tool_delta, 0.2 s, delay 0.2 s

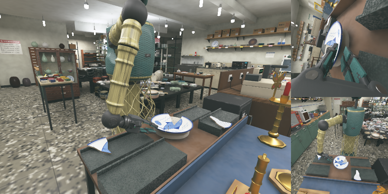R 43 362 661, 85 38 37, -30 92 -26, 20. Base. Camera 1213, 1 28 96, 100 -2 0

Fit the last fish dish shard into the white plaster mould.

R489511441488511538500 B500500500
